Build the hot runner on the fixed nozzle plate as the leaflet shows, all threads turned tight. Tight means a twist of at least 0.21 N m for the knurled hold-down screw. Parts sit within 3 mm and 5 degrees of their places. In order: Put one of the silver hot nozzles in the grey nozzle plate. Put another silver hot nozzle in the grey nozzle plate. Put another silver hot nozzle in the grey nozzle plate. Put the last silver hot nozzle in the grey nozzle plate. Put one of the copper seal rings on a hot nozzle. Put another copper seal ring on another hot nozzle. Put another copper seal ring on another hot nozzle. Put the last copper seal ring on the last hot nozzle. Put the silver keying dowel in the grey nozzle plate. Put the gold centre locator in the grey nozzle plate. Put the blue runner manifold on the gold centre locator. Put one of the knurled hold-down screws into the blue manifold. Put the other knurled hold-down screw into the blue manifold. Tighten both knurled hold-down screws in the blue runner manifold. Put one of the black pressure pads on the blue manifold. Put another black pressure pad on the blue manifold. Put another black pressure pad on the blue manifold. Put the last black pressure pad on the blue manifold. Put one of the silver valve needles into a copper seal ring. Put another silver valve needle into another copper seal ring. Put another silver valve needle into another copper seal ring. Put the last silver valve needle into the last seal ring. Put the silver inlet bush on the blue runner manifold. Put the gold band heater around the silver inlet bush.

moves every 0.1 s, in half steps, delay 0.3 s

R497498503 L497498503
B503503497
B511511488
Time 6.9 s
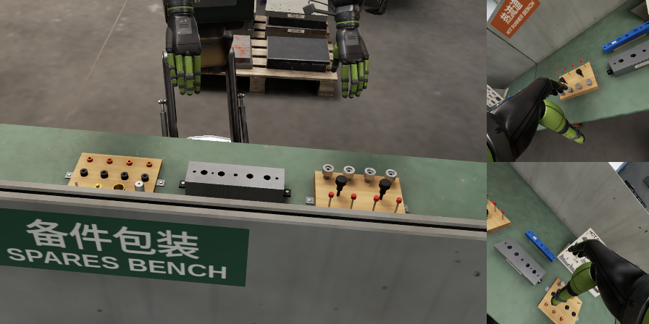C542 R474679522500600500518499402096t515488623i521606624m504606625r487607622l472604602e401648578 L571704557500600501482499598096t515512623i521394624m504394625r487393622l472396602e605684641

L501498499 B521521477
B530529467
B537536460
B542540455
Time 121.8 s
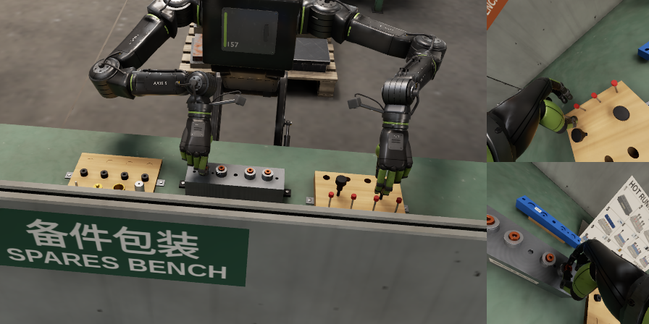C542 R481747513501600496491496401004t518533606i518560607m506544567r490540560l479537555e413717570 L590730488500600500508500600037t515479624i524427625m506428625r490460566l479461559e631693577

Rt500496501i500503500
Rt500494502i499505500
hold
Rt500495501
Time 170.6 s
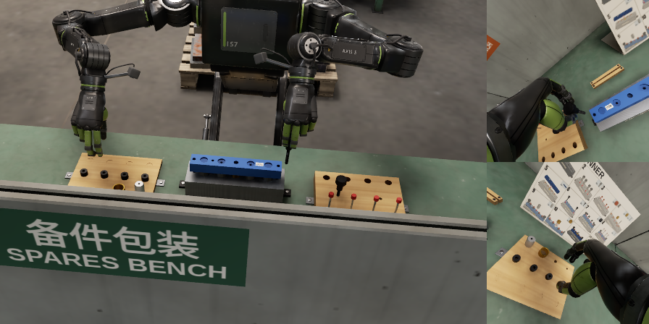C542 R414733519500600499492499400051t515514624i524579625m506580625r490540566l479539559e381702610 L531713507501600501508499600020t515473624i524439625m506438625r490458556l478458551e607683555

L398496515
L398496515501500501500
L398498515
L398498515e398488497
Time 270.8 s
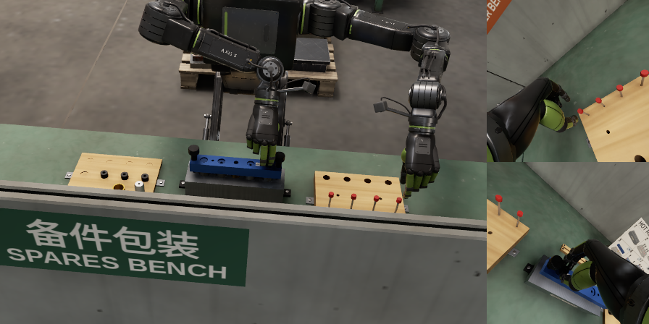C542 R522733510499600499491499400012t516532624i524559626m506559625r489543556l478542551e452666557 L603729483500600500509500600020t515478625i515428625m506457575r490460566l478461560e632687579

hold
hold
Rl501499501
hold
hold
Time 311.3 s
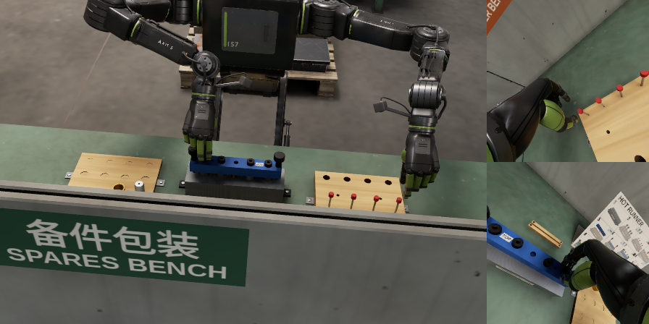C542 R483733513498600499492499400013t514531624i523559626m506560626r490543556l479540552e417665569 L604729483500600500508500600020t515478625i515428625m506457575r490460566l478461560e632687579

R497506503
hold
R497502503
R497502503
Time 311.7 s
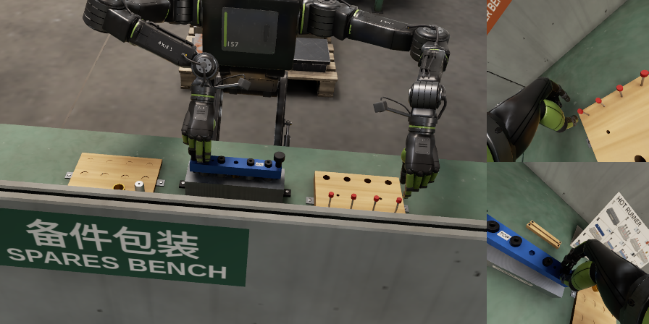C542 R482734513498600496492496400013t514531624i523559626m506560626r490543556l479540552e416666569 L603729483500600500508500600020t515478625i515428625m506457575r490460566l478461560e632687579

R497502503
R499502501
hold
Rl500499501
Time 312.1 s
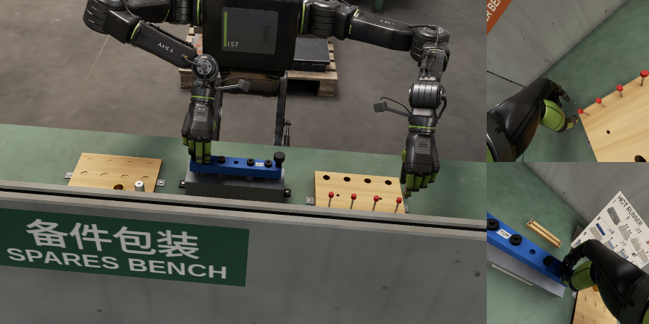C542 R482735513498600496492496400013t514531624i523559626m506560625r490543556l479540552e416666569 L604729483500600500508500600020t515478625i515428625m506457575r490460566l478461560e632687579

hold
Rt501507498i500497499m500496498
Rt500502500i500499500m500499500l500501500 L499504501
Rt500499500i500501500m500501500 L497512503
Rt500497500i500504500m500503500 L498520504
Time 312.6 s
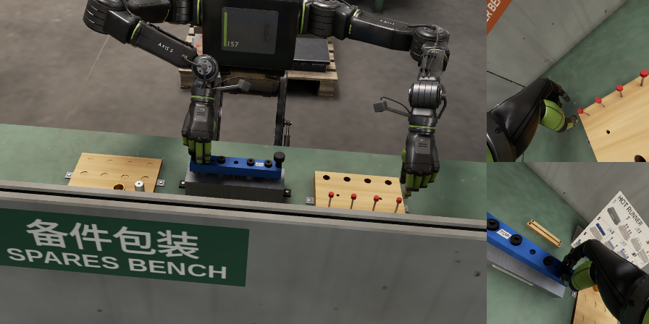C542 R482735513498600496492496400013t514531624i523559626m506560625r490543556l479539553e416666569 L604729483500600500508500600020t515478625i515428625m506457575r490460566l478461560e632687579

Rt500495500i500506500m500505500 L500524503
Rt500495500i500509500m500507500r500499502l501499502 L499518501
R497496503i500509500m500505500r500498506l501498503 L499510501
R497486503t501498500i500508500m500502500r500499505l501499505
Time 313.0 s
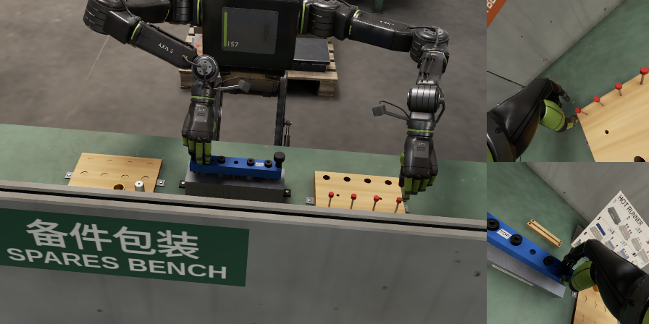C542 R482736513498600496492496400017t514529625i524560625m506562625r490543556l478540553e416666569 L603733483500600500508500600020t515478625i515428625m506457575r490460566l478461560e632688579

R499472501t501501500i500502500r500499503
R499450501i500498500r500500502l500501503
R493436501t500502500r500500502l500501502e497468518
R463446498r500500502
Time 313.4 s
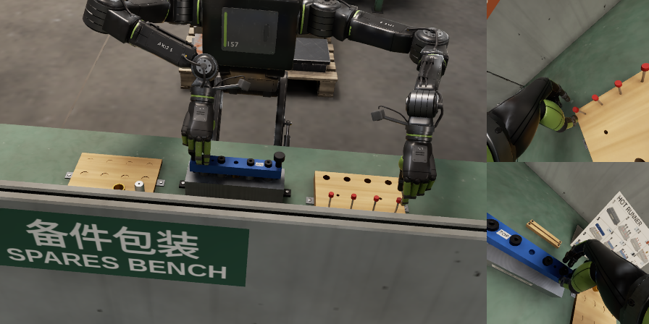C542 R482734513497600496492496400029t515525625i524570625m506567625r490541561l479538557e416666569 L603735483500600500508500600020t515478625i515428625m506457575r490460566l478461560e632689579

R431464494r500500502
R409482490501500499500r500500502
R396494488e439514549
R393500488501500499500
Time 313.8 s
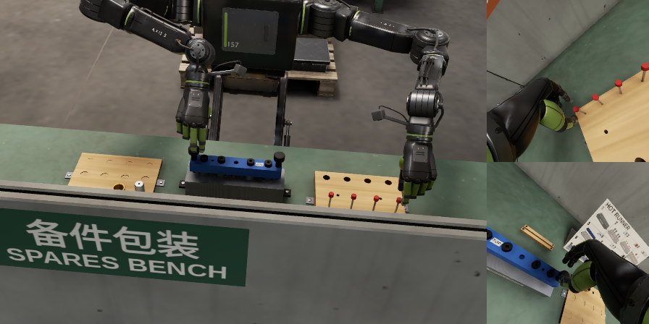C542 R477723512497600496492496400026t515527625i524567625m506567625r490541564l478539559e414661573 L604735483500600500508500600020t515478625i515428625m506457575r490460566l478461560e632689579

R397496489501500499500r500499501
R396498491501500499500
R394498489
R394500489501500499500e468518542
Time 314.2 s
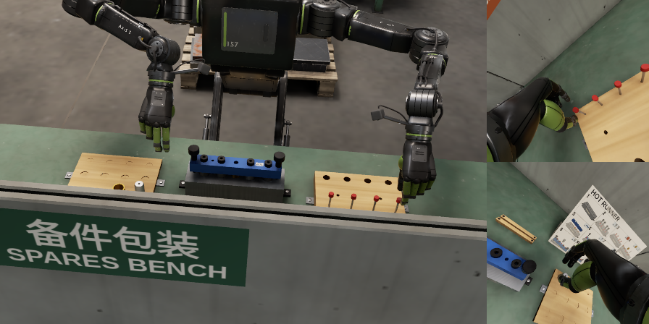C542 R455722509498600497492497400026t515527625i524567625m506567625r490541565l478539559e400664584 L603735483500600500508500600020t515478625i515428625m506457575r490460566l478461560e632689579

R396500488
R397500487
R403508490501500499500
R431530494
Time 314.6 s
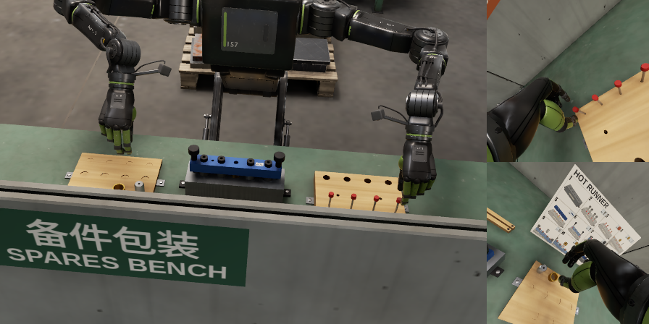C542 R432722506499600499492499400026t515527625i524567625m506567625r490540566l478539559e390670594 L603735483500600500508500600020t515478625i515428625m506457575r490460566l478461560e632689579

R460552498
R483562499
R496560501e499514496
R500546503e500510494
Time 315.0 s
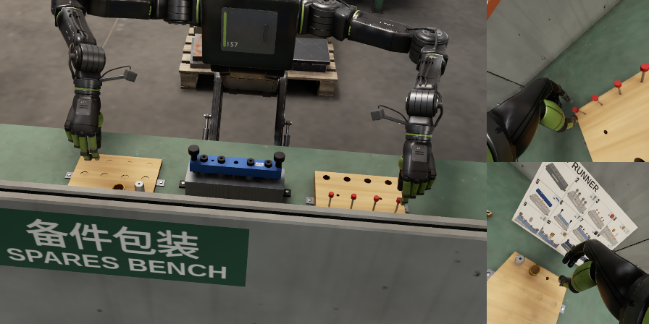C542 R414727504500600500492500400026t515527625i524567625m506567625r490540566l478539559e386675599 L603735483500600500508500600020t515478625i515428625m506457575r490460566l478461560e632689579

R503530503e500506497
R501514504
R500502503 L500498503
hold
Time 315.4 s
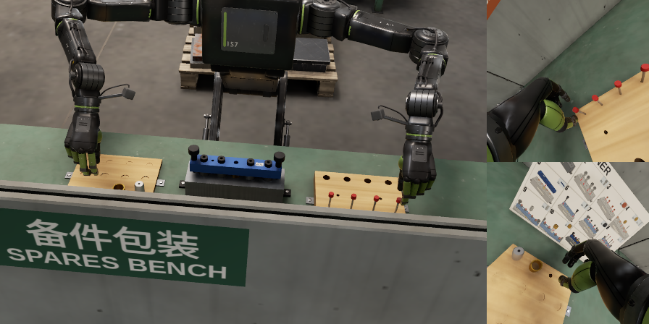C542 R413738504500600500492500400026t515527625i524567625m506567625r490540566l478539559e385679599 L603735483500600500508500600020t515478625i515428625m506457575r490460566l478461560e632689579

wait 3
L501498501
hold
L501498501
hold
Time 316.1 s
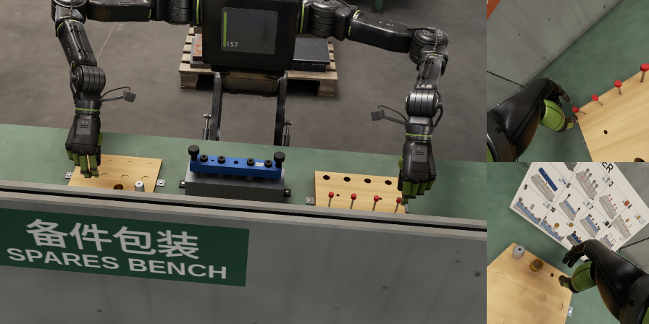C542 R413740504500600499492499400026t515527625i524567625m506567625r490540566l478539559e385679599 L603735483500600500508500600020t515478625i515428625m506457575r490460566l478461560e632689579

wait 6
L497506503t500494500i500504500
L494516502
L497520503t500494500i500505500
L499516501t500495500i500505500
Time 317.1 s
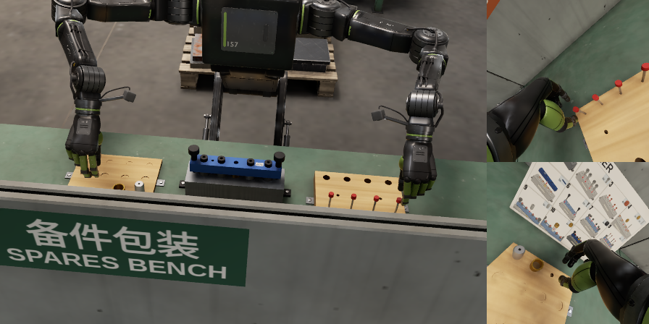C542 R413740504500600499492499400026t515527625i524567625m506567625r490540566l478539559e385679599 L604735483500600500508500600020t515478625i515429625m506457575r490460566l478461560e632689579

L500508503t500496500i500505500
L500502503t500496500i500505500
Lt500495500i500505500
Lt499495500i500505500
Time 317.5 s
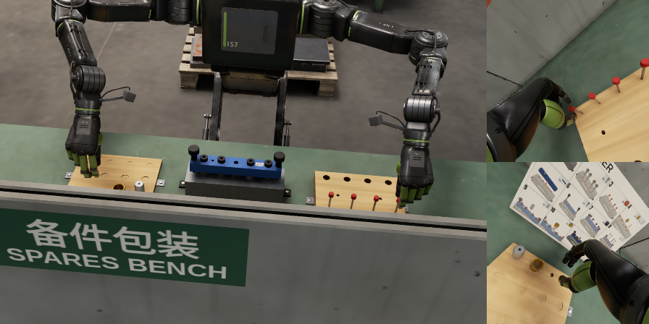C542 R413740504500600499492499400026t515527625i524567625m506567625r490540566l478539559e385679599 L603740483500600500508500600010t515470625i516434625m506457574r490460566l478461560e632690579

Lt499495500i500505500
Li500506500
Lt501496498i501504498m500500499r500500499
Lt501492497i501508497m500500497r500500497l501499498
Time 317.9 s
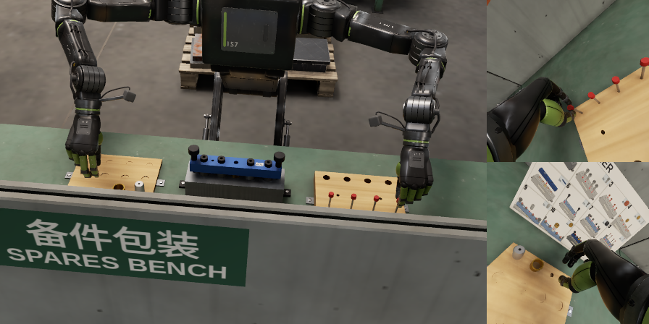C542 R413740504500600499492499400026t515527625i524567625m506567625r490540566l478539559e385679599 L603740483500600500508500600002t515465625i516439626m506457574r490460566l478461560e632690579

Lt502487495i502511495
Lm500500497r500500497l501500497
Lm500500497r500500498l501501499
Lr500500498
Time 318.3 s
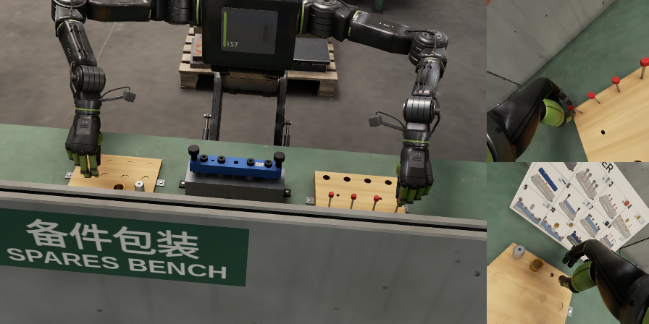C542 R413740504500600499492499400026t515527625i524567625m506567625r490540566l478539559e385679599 L603740483500600500508500600001t515465624i516441625m506457573r490460565l479461559e632690579

Ll501502499
hold
Ll501501500
Lt501489497l501501501
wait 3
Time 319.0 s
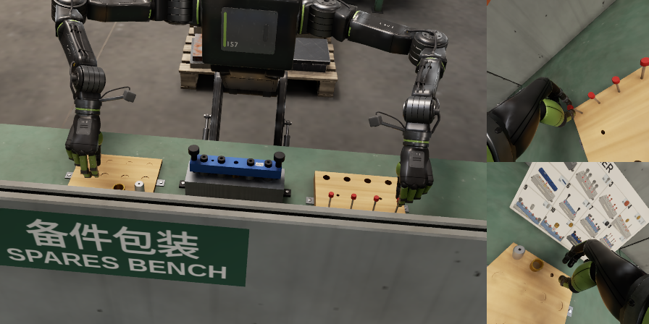C542 R413740504500600499492499400026t515527625i524567625m506567625r490540566l478539559e385679599 L603740483500600500508500600000t515464624i516441625m506456570r490460562l480463556e632690579

hold
L499484501
L499468501
L500448503e497480497
L500432503e496476496
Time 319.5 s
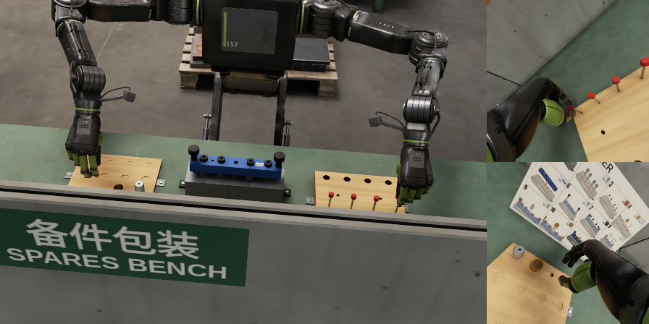C542 R413740504500600499492499400026t515527625i524567625m506567625r490540566l478539559e385679599 L603740483500600500508500600000t515464624i516441625m506456570r490460562l480463557e632690579

L499424501e493476493
L499422501e491474490
L500422503
L497422503
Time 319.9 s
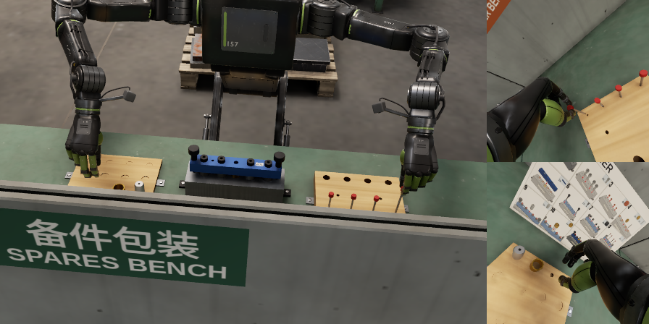C542 R413740504500600499492499400026t515527625i524567625m506567625r490540566l478539559e385679599 L603728483500600500508500600000t515464624i516441625m506456570r490460562l480463557e632687579

L481424506
L461432513
L432456520500502500500
L408480525500504500500
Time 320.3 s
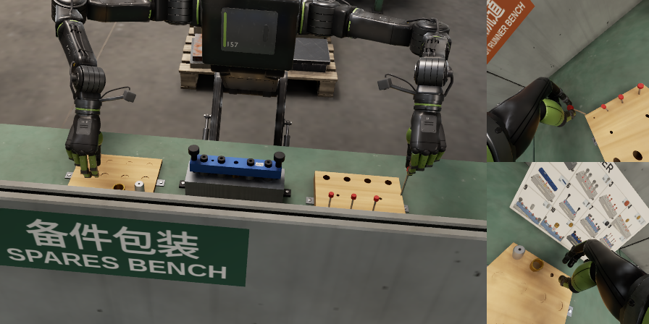C542 R413740504500600499492499400026t515527625i524567625m506567625r490540566l478539559e385679599 L602711483500600500509500600000t515464624i516441625m506456570r490460562l480463557e630682577

L396494528500506500500e484482485
L395496529500506500500
L393498530
L393498530501504501500
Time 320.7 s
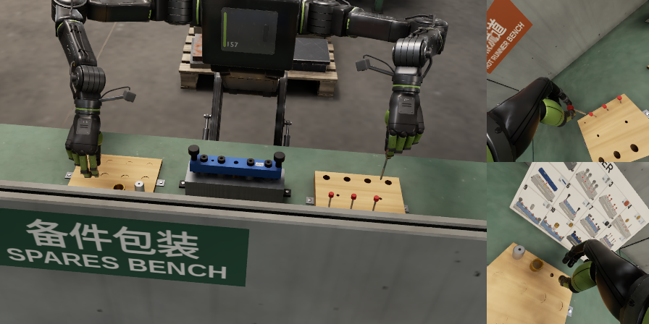C542 R413740504500600499492499400026t515527625i524567625m506567625r490540566l478539559e385679599 L589704487500600500510500600000t515464624i516441625m506456570r490460562l480463557e628678575

L395498529501506501500
L395498529499506501500
R501498501 L395498529499504501500e454478466
L398498529500504500500e448476466
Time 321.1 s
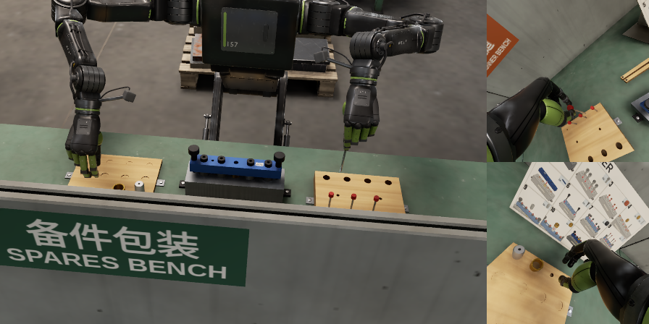C542 R413740504500600499492499400026t515527625i524567625m506567625r490540566l478539559e385679599 L563704493500600500514500599000t515464624i516441625m506456570r490460562l480463557e622674569

L398498529500504500500e441478464
L395498529501504501500e436480463
L395498529501504501500e430480466
L398498529499506501500
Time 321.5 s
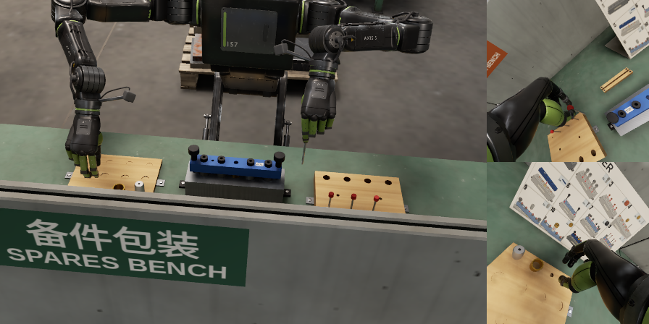C542 R413740504500600499492499400026t515527625i524567625m506567625r490540566l478539559e385679599 L543704499500600499517501599000t515464624i516441625m506456570r490460562l480463557e612670562

L398498529
L396496530499504501500
L398498529500506500500e412484479
L398500529e410484486
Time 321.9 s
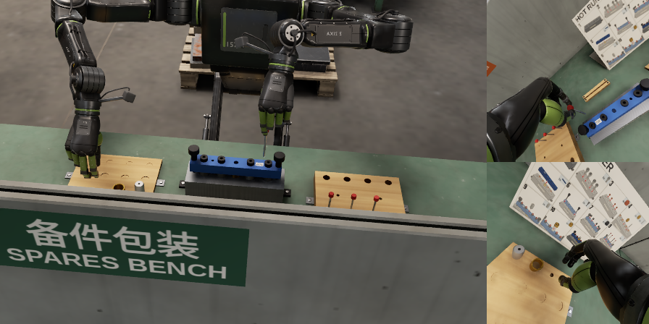C542 R412740504500600500492500400026t515527625i524567625m506567625r490540566l478539559e385679599 L516704505500600499521501598000t515464624i516441625m506456570r490460562l480463557e597666554

L400498529499504501500e409488490
L408502528499504501500e415494495
L438518520499504501500
L471538510
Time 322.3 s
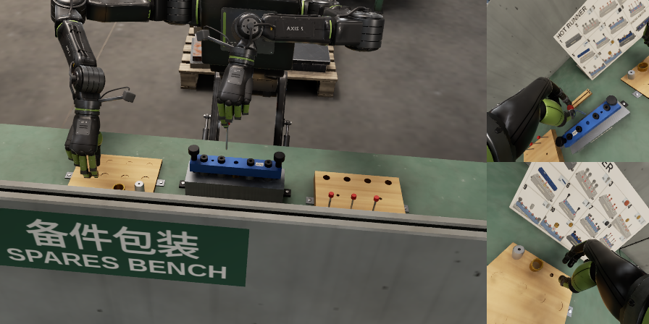C542 R412740504500600499492499400026t515527625i524567625m506567625r490540566l478539559e385679599 L493704511500600499524501597000t515464624i516441625m506456570r490460562l480463557e578663550

L493536504
L501522501
L504508502
hold
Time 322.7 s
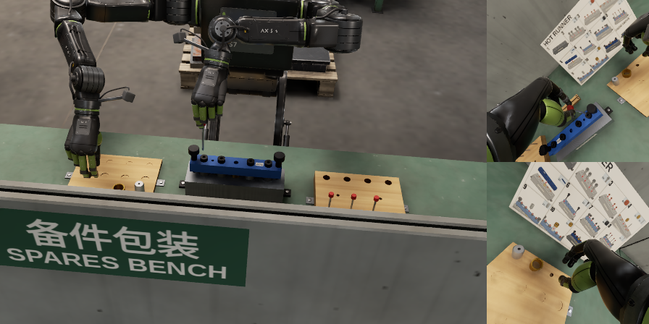C542 R412740504500600499492499400026t515527625i524567625m506567625r490540566l478539559e386679599 L481710514500600499526501597000t515464624i516441625m506456570r490460562l480463557e565664548

L503498503
hold
hold
hold
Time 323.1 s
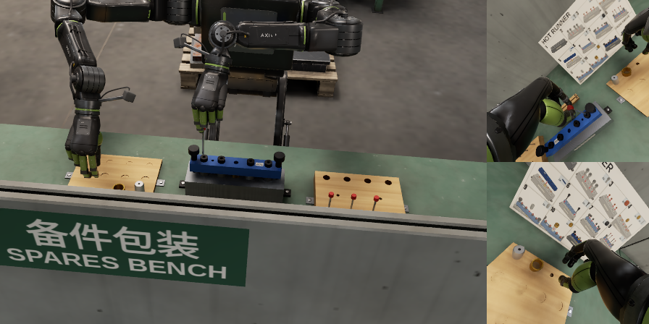C542 R412740504500600499492499400026t515527625i524567625m506567625r490540566l478539559e386679599 L481712515499600499526502597000t515464624i516441625m506456570r490460562l480463557e565665548

L504498502
hold
L504498502
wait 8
L501502499501500499500
L503508497
L503508500503500500500
L503502500
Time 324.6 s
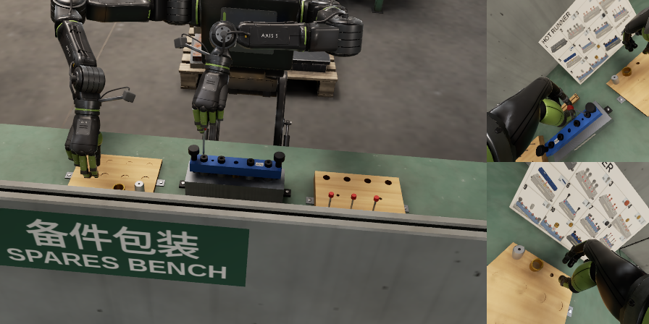C542 R412740504500600499492499400026t515527625i524567625m506567625r490540566l478539559e386679599 L481712514499600499526501597000t515464624i516441625m506456570r490460562l480463557e566665548

L503500500
hold
L503500503
L503502503
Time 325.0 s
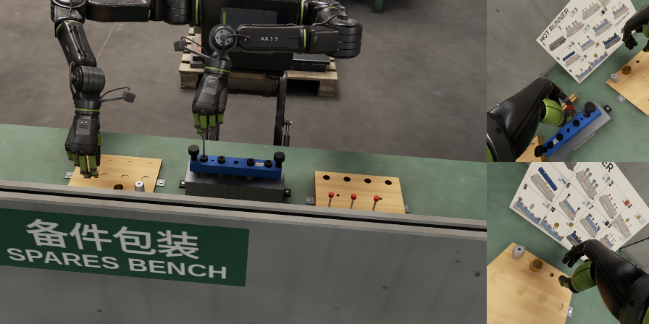C542 R412740504500600499492499400026t515527625i524567625m506567625r490540566l478539559e386679599 L481714514500600500526500597000t515464624i516441625m506456570r490460562l480463557e565666547

L501504501
L501502501
L503500503
hold
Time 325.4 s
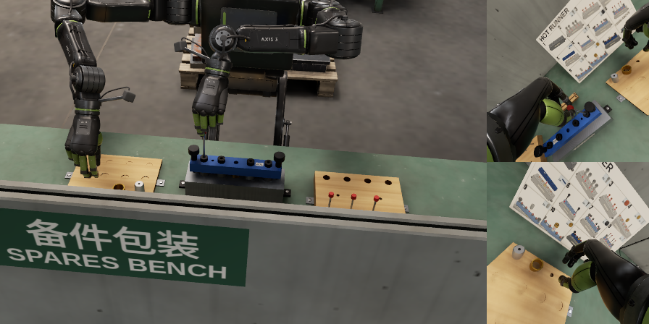C542 R412740504500600499492499400026t515527625i524567625m506567625r490540566l478539559e386679599 L482714514500600500526500597000t515464624i516441625m506456570r490460562l480463557e565667547

hold
hold
L501508501
L501518501
L503528503
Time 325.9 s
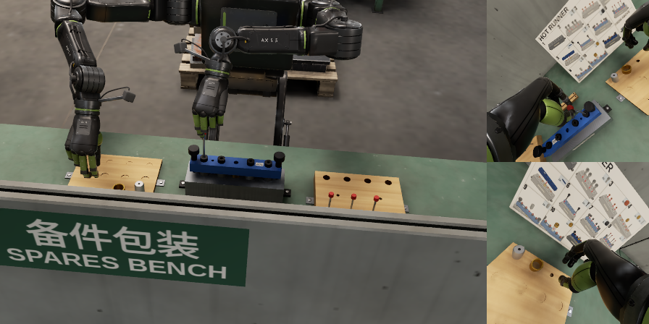C542 R412740504500600499492499400026t515527625i524567625m506567625r490540566l478539559e386679599 L482715514500600500526500597000t515464624i516441625m506456570r490460562l480463557e565667547

L504532502
L503534500
L501536501e496516496
L503536503e495512497
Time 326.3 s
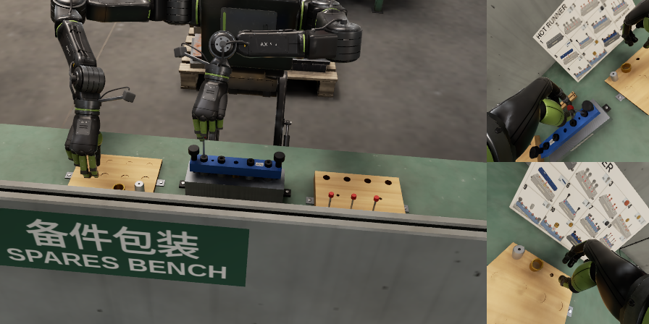C542 R412740504500600499492499400026t515527625i524567625m506567625r490540566l478539559e386679599 L481719514500600500526500597000t515464624i516441625m506456570r490460562l480463557e565669546

L503534503
L501532501
L501528501
L503518503
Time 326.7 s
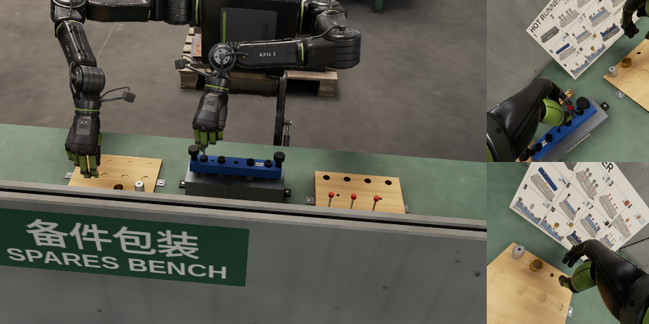C542 R412740504500600499492499400026t515527625i524567625m506567625r490540566l478539559e386679599 L482727514500600500526500597000t515464624i516441625m506456570r490460562l480463557e565673545

L503508503
L503502500
hold
hold
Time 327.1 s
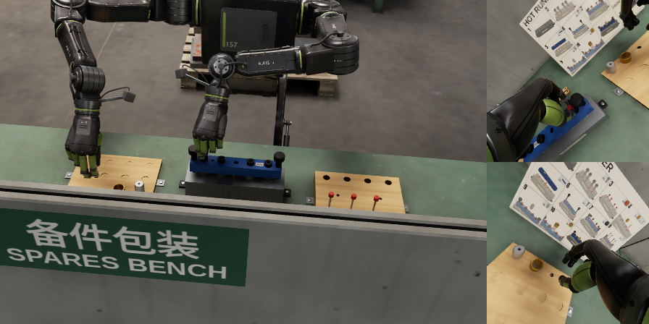C542 R412740504500600499492499400026t515527625i524567625m506567625r490540566l478539559e386679599 L481733514500600500526500597000t515464624i516441625m506456570r490460562l480463557e565676545

hold
Lt501494498i501505498
Lt500499500i500501500
Lt500502500i500498500
Lt500504500i500496500
Lt500512500i499489500m500500501r500500501l500499501
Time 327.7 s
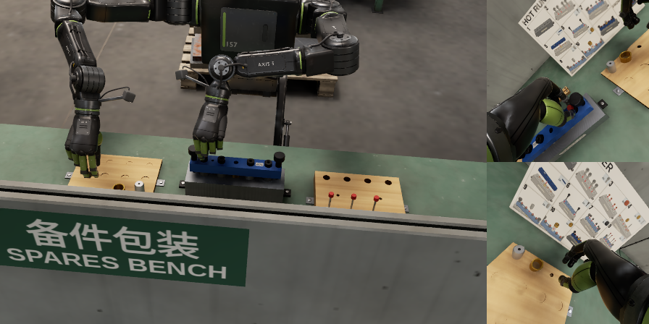C542 R412740504500600499492499400026t515527625i524567625m506567625r490540566l478539559e386679599 L481734514500600500526500597000t515464624i516441625m506456570r490460562l480463557e565676544

L503498503t500514499i499487500m500500502r500500502l499499501
Lt500510500i499491500l499498502
Lt500504500i500497500m500500502r500500502
Lm500500502r500500502
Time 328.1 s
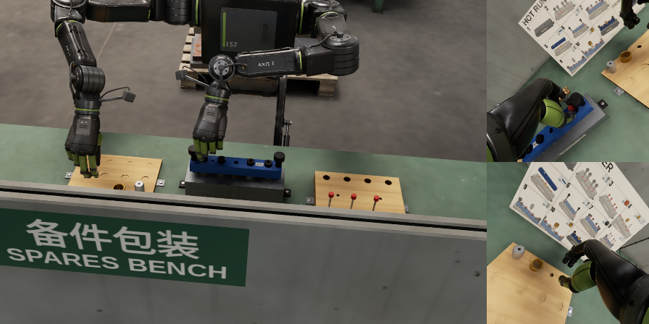C542 R412740504500600499492499400026t515527625i524567625m506567625r490540566l478539559e386679599 L481734514500600500526500597008t515469625i516437625m506456570r490460562l480463557e565676545

Lm500500502
Lm500500502
hold
hold
hold
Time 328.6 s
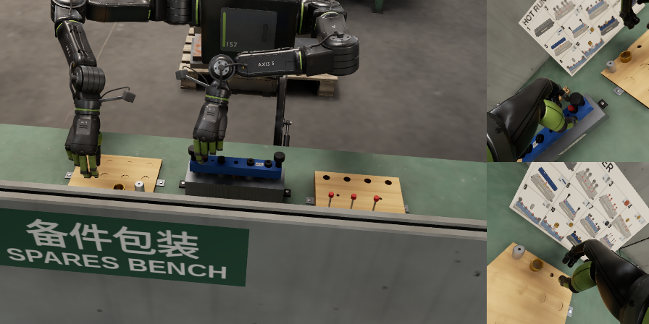C542 R412740504500600499492499400026t515527625i524567625m506567625r490540566l478539559e386679599 L482734514500600500526500597021t515479625i515428625m506457573r491460565l479461559e565676545

L501490501
L501478501
L506462500
L511442501
L534446494500498500500
L570468483500496500500e558482508
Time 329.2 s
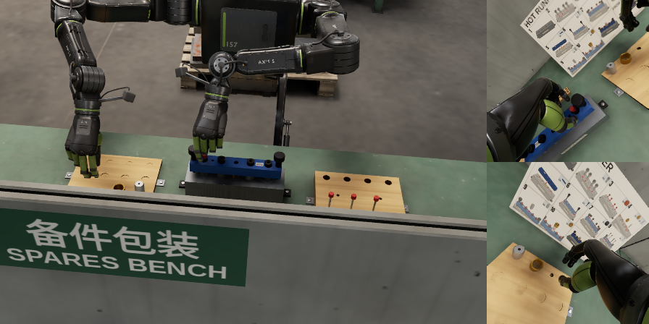C542 R412740504500600499492499400026t515527625i524567625m506567625r490540566l478539559e386679599 L481731514500600500526500597021t515479625i515428625m506457574r491460565l479461559e565675545

L598490475500496500500e583496509
L607496473500496500500e588506513
L605498474500494500500e585508518
L602498474500494500500e582506523
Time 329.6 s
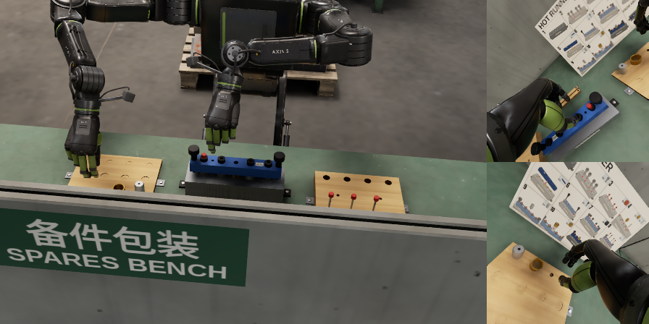C542 R412740504500600499492499400026t515527625i524567625m506567625r490540566l478539559e386679599 L492722511500600500524500597021t515479625i515428625m506457574r491460565l479461559e573671546

L602498474500496500500e579510526
L602498474500496500500e573512529
L605500474500496500500e573514534
L605498474500494500500e567514537
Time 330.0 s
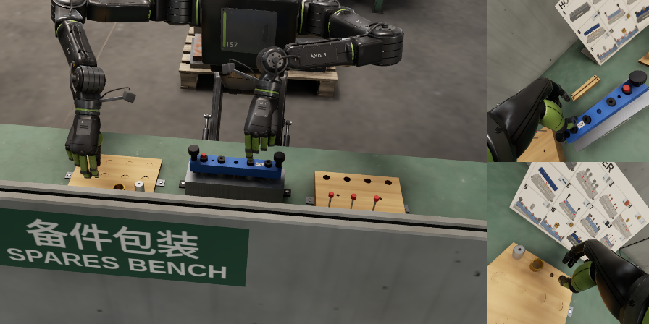C542 R413740504500600499492499400026t515527625i524567625m506567625r490540566l478539559e385679599 L515722505499600500520500598021t515479625i515428625m506457574r491460565l479461559e592672550

L605496474e559512536
L604498475500496500500
L604498475499494499500
L604498472500494500500
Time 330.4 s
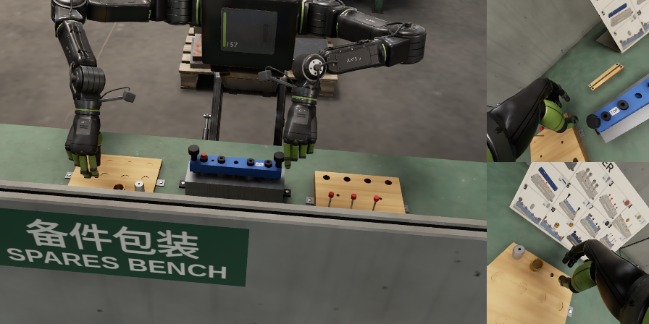C542 R413740504500600500492500400026t515527625i524567625m506567625r490540566l478539559e385679599 L534723499499600500517500599021t515479625i515428625m506457574r491460565l479461559e609675558

L604498472500496500500
L604498475500496500500e535510533
L602498474499494499500e528508529
L602498474499494499500e523508525
